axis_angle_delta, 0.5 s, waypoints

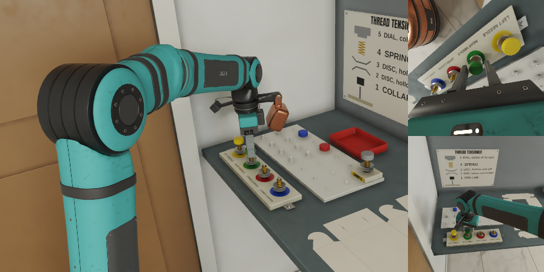R 543 476 65, 0 0 -100, 35 94 0, 38. Camera 163 -444 600, 24 87 -43, 94 -32 -14

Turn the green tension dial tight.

position: 0.0 0.0 0.1; rotation: 0.00 0.00 1.00 71.9
